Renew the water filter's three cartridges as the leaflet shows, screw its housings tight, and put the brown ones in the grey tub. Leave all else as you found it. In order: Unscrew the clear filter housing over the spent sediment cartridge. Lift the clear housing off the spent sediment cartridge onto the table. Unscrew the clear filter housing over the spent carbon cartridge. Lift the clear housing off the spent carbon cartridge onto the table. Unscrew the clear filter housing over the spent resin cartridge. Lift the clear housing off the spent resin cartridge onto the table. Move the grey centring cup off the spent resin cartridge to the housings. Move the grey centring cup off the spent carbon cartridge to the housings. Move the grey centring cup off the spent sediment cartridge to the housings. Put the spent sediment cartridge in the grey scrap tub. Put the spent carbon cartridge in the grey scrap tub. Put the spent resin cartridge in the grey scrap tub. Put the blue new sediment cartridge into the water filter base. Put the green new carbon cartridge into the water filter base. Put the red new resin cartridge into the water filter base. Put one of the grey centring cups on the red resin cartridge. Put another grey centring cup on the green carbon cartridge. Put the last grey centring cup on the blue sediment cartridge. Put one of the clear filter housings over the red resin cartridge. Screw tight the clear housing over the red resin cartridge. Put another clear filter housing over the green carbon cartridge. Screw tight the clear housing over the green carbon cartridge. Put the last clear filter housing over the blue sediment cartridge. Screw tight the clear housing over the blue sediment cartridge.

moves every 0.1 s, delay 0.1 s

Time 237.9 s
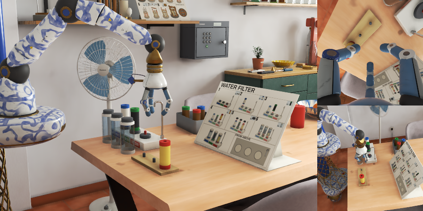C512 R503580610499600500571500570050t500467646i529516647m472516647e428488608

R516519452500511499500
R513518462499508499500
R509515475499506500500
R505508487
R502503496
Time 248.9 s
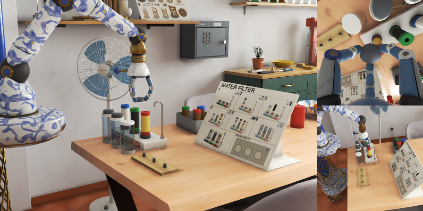C512 R485571661499600500538500592042t500472646i526515646m476514646e420475628

R513510518500497499500
R507521510500498500500
R503525504
R501523501500499499500
R499514500
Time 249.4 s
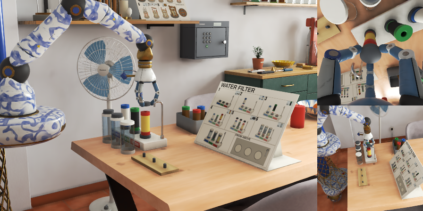C512 R490581667500600500535500594042t500472646i526515646m476514646e427481631

hold
hold
hold
R501506499
R502513499
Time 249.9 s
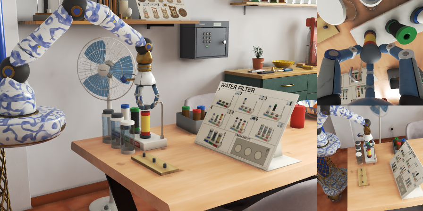C512 R489583666500600500535500594042t500472646i526515646m476514646e427482631

R501515499
R500512500
R500507500
R500502500
hold
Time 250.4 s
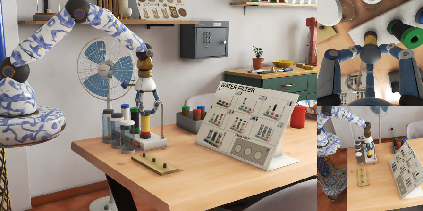C512 R490588666500600500535500594042t500472646i527515646m476514646e429484631

hold
Rt500505498i493496498m507496498
Rt500501500i499500500m501500500
R500501500500499500500t500499500i501500500m499500500
R500500500t500498500i501501500m499501500
R500494500t500498500i502501500m498501500
R500486500t500497500i502501500m498501500
R499474500t500495500i504503500m495503500
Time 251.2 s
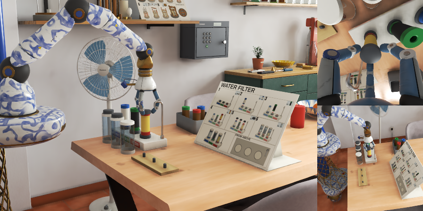C512 R490586666500600500534500594048t500468646i529516646m473515646e428483631

R500465500i503502500
R500460500t500496500
R498462500m498501500
R490473499500498500500
R481488497500497500500
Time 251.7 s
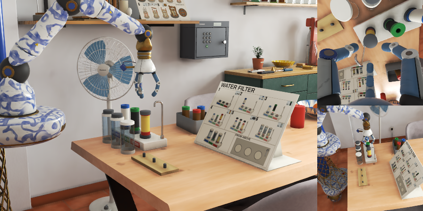C512 R488567666501600500532500595057t500463646i532518646m469518646e420475630

R471503495500497501500
R463514495500496501500
R456522494500495500500
R453526493500494500500e480488494
R461525494500495501500
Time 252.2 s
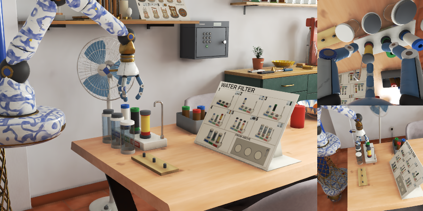C512 R467575663501600500524499597057t500463646i532518646m468518646e408467628

R474520495500497501500
R487511498500498501500
hold
hold
hold
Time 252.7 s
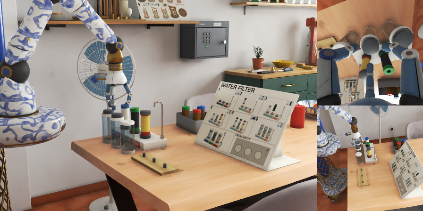C512 R460581662500600500521500598057t500463646i532518646m468518646e407466627

R500512500
R500523501500500501500
R500522502
R500515500
R499507500
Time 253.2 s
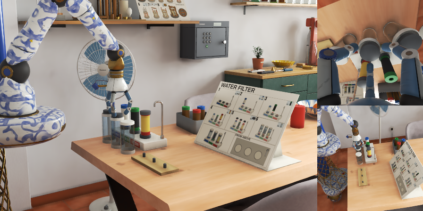C512 R460590662499600500521500598057t500463646i532518646m468518646e413470628

R500502500
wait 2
Rt500502500i498499500m502499500
Rt500507500i493497500m504498500
R500499500500499500500t500509500i496498500
Rt500504500i496498500m504498500
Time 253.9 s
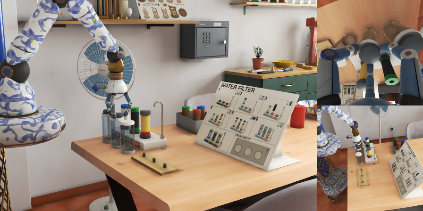C512 R460590662499600500520500598048t500469646i528516646m471517646e413470628

Rt500504500i496498500m504498500
R500499500500499500500
R500492500t500501500i498499500m502499500
R501485500t500505498i493496497m508496497
R504481505500499500500t500509497i487492495m513492495
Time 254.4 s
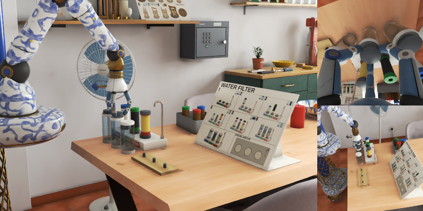C512 R460587662500600500519500598044t500471646i526515647m473515646e411469627

R508480511500498500500t500511496i485491494m515491494
R513483518500497500500i486492494
R517487523500496500500m514493495
R521491528500496500500
R523494531500496500500
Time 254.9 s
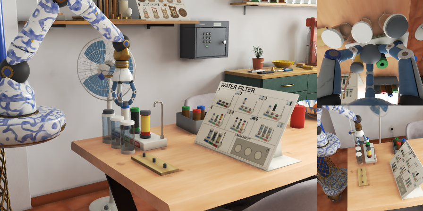C512 R468578673499600500514500599042t500472646i525514646m474514646e414471631

R521499529500496500500
R518504525500497499500
R513510518500498499500
R508514512500498500500
R504510506
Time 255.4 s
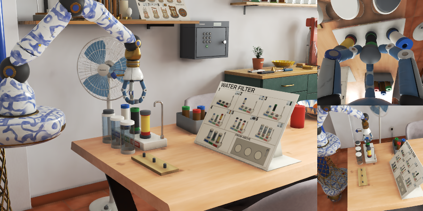C512 R476582685499600499508501600042t500472646i525514646m474514646e424479637

R502504501501499499500
hold
hold
R499506500
R499512499500500499500
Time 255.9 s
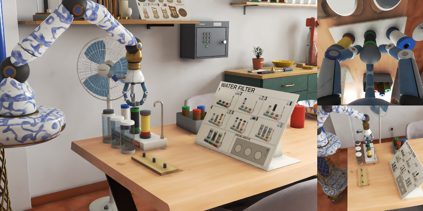C512 R477584685499600500507500600042t500472646i525514646m474514646e425480637

R500513499
R499512500i486494495
R499507500
R500502500
hold
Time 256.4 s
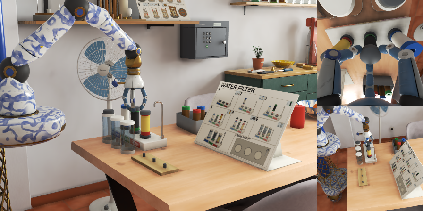C512 R477588685500600500507500600042t500472646i525515646m474514646e426482638

hold
Rt500508497i490495496m511495496
Rt500503499i497498499m504498499
Rt500499500i501500500m499500500
R500500500500499500500t500499500i501501500m499501500
R500494500t500498500i501501500m498501500
R500487499t500498500i502501500m498501500
R499480499t500494500i504502500m496503500
R497477500i504502500
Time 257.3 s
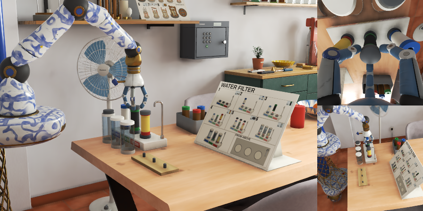C512 R477585685500600500506500600048t500469646i528516646m471516646e424479637

R489480499500499500500t500495500
R481486496
R473492495500498500500t500499501i501501501
R467498495500497501500
R461503494500497501500
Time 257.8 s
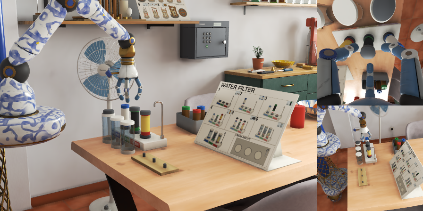C512 R467577684501600500504500600057t500463646i531518646m468518646e414471635

R457506493500497501500
R462508494
R472509495499498501500
R486506498
R496502499
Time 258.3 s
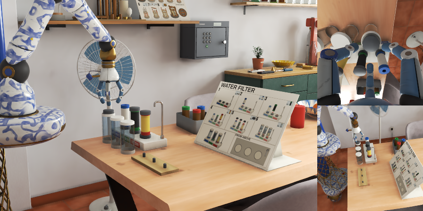C512 R448581680501600500499500600058t500463647i532519647m468518646e405465635

hold
hold
R501511501501500500500
R501521501
R501521500
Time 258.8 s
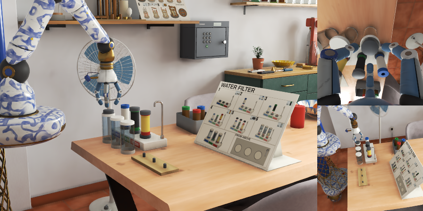C512 R448584681500600500499500600058t500463647i532519647m468518646e409467635

R500515500
R499508500
hold
hold
R500499500
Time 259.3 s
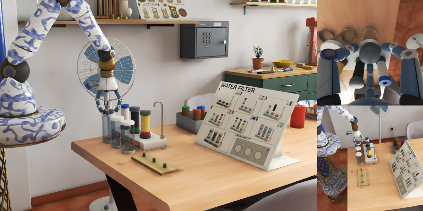C512 R448590681500600501499499600058t500463647i532519647m468518646e411469636

Rt500503500i497498500m502499501
R500500500500499500500t500506500i495497500m507496501
Rm504498500
R501499500t500506500i495497500m505497500
Rt500502499i497498499m503498499
R500500500500499500500t500507498i492495497m509495497
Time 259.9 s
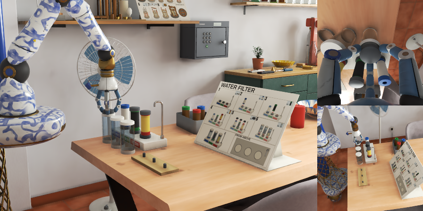C512 R448590681500600501498499600045t500470647i526515647m473515647e411469636

R500499500t500511496i486492494m515492494
R500492500t500512496i485491494m516491494
R500485500
R503481504500499500500i485492494
R507480511500498500500
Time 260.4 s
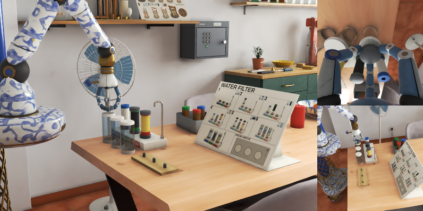C512 R449584681500600501497499600042t500471646i525514646m475514646e408467635

R513483518500498500500
R516487524500498500500
R520491529500498500500
R522494532500497500500e523517512
R521498530500497500500
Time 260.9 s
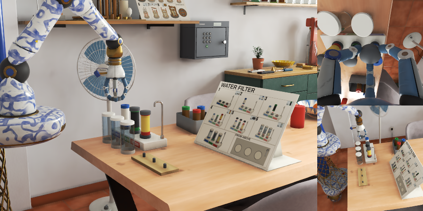C512 R458578695500600500492500600042t500472646i525514646m475514646e416472640

R517503526
R512510518500498499500
R508514511
R504510505
hold
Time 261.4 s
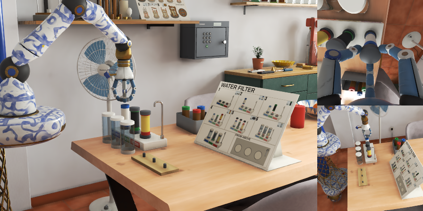C512 R464582704500600500489500599042t500472646i525514646m475514646e423480646

R499500500
hold
R500501500
R501506500501500500500
R501513500
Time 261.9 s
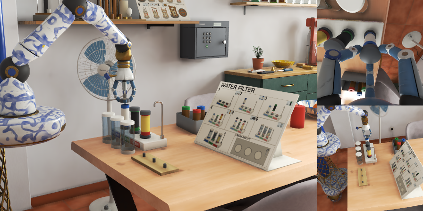C512 R464583704500600500489500599042t500472646i525514646m475514646e423480646

R501515499
R500513499
R500507500
hold
hold
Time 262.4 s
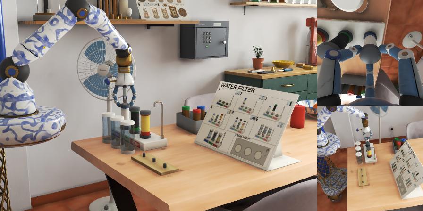C512 R464589704500600501489499599041t500472646i525514646m475514646e425482647

Rt500508497i489494496m511494496
R500501500500499500500t500503499i496498499m504498499
Rt500499500i501500500m499500500
R500500500t500499500i501501500m499501500
R500494500t500498500i502501500m499501500
R500487499t500498500i502501500m498501500
R500480498t500494500i505503500m495503500
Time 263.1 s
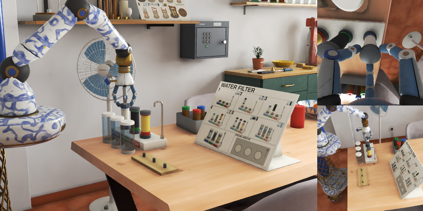C512 R464587704500600501488499599046t500469646i527515646m473515646e424481646

R500477497t500489500i509506500m491506500
R501480489t500490500m491506500
R502486478i506504500m494504500
R504493464
R506499455
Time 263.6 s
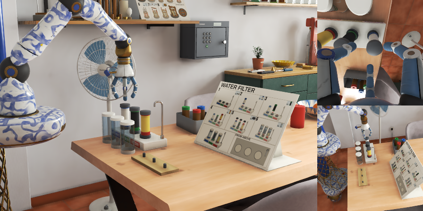C512 R465577697501600501488499599068t500458646i536521646m463521646e419475639

R507503447
R507506441
R507506438499501501500
R507506439
R507507442
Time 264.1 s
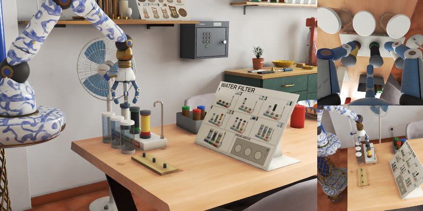C512 R469580666500600501489499599069t500457646i537521646m463521646e414471624

R506508447
R505509458e499503479
R503510471
R502506485
hold
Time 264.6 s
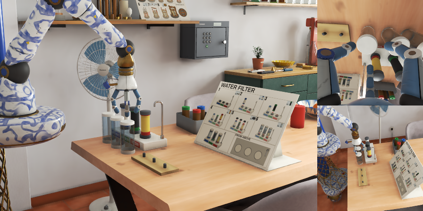C512 R472584643500600501489499599069t500457646i537521646m463521646e413472615

hold
hold
R500510501
R501519501500501499500
R501521501
